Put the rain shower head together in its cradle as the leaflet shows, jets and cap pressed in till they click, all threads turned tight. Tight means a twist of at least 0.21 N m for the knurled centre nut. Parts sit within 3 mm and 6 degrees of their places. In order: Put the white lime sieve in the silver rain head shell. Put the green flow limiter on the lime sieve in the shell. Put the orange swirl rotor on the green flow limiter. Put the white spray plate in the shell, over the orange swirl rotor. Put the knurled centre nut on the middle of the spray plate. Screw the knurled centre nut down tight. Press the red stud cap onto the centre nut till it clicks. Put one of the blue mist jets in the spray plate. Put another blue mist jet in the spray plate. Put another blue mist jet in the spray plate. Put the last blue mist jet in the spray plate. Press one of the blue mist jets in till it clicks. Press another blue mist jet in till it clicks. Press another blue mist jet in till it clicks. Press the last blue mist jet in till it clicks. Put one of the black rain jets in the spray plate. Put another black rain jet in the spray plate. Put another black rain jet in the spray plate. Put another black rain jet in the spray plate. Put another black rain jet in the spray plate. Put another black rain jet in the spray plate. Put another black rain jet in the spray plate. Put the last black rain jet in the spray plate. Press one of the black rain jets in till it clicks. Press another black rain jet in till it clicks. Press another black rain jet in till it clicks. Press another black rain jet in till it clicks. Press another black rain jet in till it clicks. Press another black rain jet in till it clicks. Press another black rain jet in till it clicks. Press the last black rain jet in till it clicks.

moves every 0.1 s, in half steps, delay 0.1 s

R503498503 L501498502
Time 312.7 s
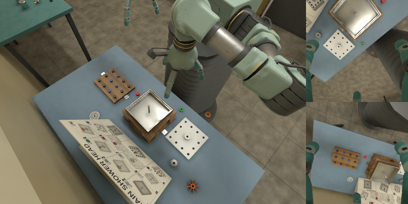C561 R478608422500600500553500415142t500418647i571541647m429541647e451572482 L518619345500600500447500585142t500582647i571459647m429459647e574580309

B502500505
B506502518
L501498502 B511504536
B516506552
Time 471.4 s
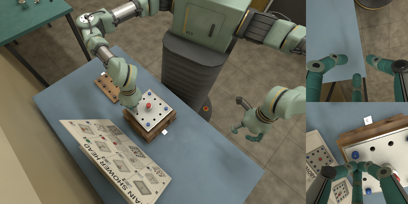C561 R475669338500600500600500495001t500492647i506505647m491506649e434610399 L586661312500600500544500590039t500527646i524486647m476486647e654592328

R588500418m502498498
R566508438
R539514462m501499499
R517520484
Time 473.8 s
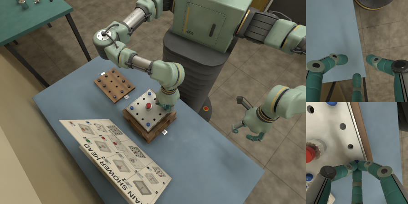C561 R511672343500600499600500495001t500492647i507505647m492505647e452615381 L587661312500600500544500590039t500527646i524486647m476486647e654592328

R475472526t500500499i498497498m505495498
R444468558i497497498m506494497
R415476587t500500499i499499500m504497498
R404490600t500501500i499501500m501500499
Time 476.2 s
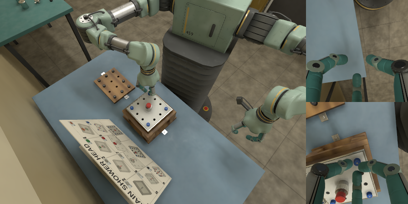C561 R490669363500600500600500495017t500478644i512507637m488507637e432613402 L586661312500600500544500590039t500527646i524486647m476486647e655592328

R423516567t500494491
R397554587t500501496
R387580596t500504499
R392600591t500507499
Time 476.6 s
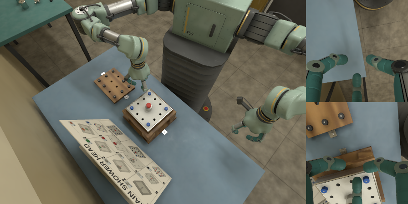C561 R480670372500600500600500495031t500470633i518510633m482511632e424613415 L587661312500600500544500590039t500527646i524486647m476486647e655592328

R402610582t500507500
R428606562t500503499i499500499m501499499
R452594542t500503499i496498498m504497498
R476574522t500501500i501500500m499500500
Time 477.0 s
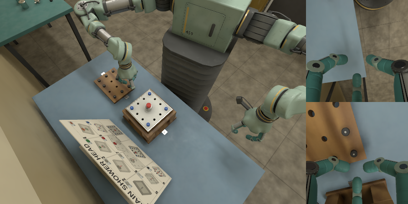C561 R462690386501600500600499495026t500477632i517510632m482510632e417622439 L586661312500600500544500590039t500527646i524486647m476486647e655592328

R490556510m499501501
R499534504i502501501
hold
hold
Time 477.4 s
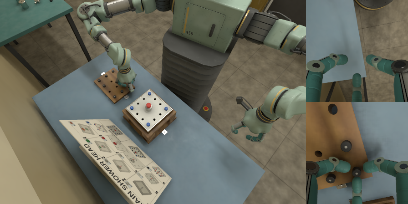C561 R460700388500600500600500495026t500478633i518510632m482510633e418627443 L586661312500600500544500590039t500527646i524486647m476486647e655592328

hold
hold
Rt500501500
hold
R502498500
Ri501501500
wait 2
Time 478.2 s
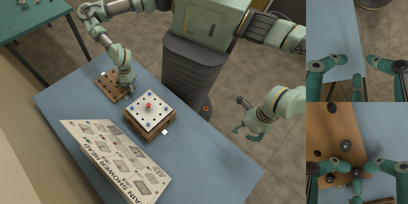C561 R460700388500600500600500495025t500480632i518510632m482511632e418628443 L586661312500600500544500590039t500527646i524486647m476486647e655592328

Rt500499500
hold
Rt500504500i497498500m503498500
Ri496498500m504497500
Rt500505500i496498500
Rt500504500i496498500m504497500
Rt500503500i496497500m504498500
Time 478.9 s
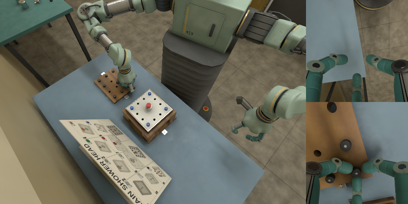C561 R460700388500600500600500495018t500483632i516509632m485508633e418628443 L586661312500600500544500590039t500527646i524486647m476486647e655592328

Rt500504500i496497500m504498500
Rt500499500i496497500m500501500
Rt500501499i497499498m503498498
Rt500504497i494497495m507496495
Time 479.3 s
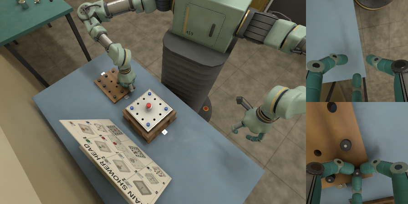C561 R460700388500600500600500495013t500486633i513507633m488507633e418628443 L586661312500600500544500590039t500527646i524486647m476486647e655592328

Rt500506496i493497494m509495494
Rt500504497i495497496m506497496
hold
R500496502
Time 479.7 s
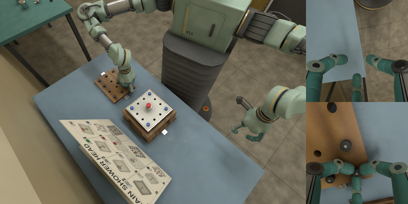C561 R460700388500600500600500495011t500486632i512507632m488506632e418628443 L586661312500600500544500590039t500527646i524486647m476486647e655592328

R500488502
R500480502
R500466502
R501452498
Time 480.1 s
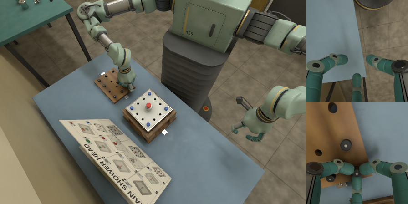C561 R460699388500600500600500495011t500486632i512507632m488506632e418627443 L586661312500600500544500590039t500527646i524486647m476486647e655592328

R508432480
R516418455
R527410422
R536412397
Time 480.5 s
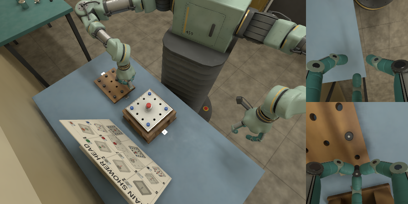C561 R461689385500600500600500495011t500486632i512507632m488506632e417622440 L586661312500600500544500590039t500527646i524486647m476486647e655592328

R541420378
R546430368e549456364
R547440364e556456368
R547450364e563460374
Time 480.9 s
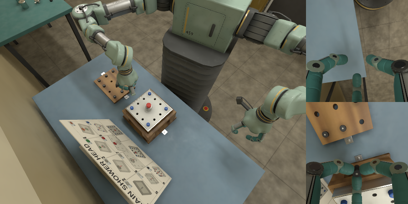C561 R467676366500600500600500495011t500486632i512507632m488506632e422616420 L586661312500600500544500590039t500527646i524486647m476486647e654592328

R545466375e566478388
R538480389
R527496420t500504498m506496496
R517510449t500505497i494497496m507495495
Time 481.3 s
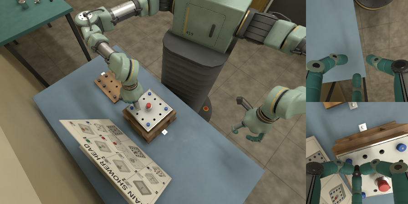C561 R474669346500600501600500495011t500486632i512507632m488506632e433610400 L586661312500600500544500590039t500527646i524486647m476486647e655592328

R507512476i494496496m507495494
hold
hold
hold
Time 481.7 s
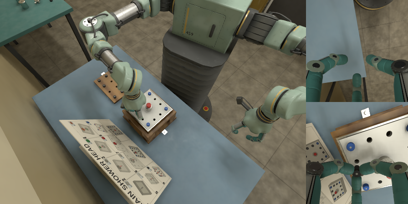C561 R477671336500600500600500495011t500486632i512506632m489506631e437611395 L586661312500600500544500590039t500527646i524486647m476486647e655592328

Rt500506497i493496496
Rm507495495
hold
hold
R499496504
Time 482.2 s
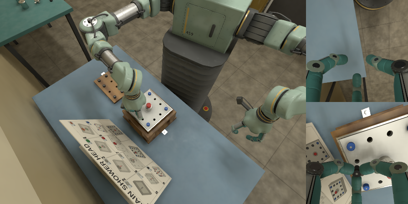C561 R477671336500600500600500495011t500486632i512506632m489506631e437611395 L586661312500600500544500590039t500527646i524486647m476486647e655592328

R499496506
hold
R499498504
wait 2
R499508502
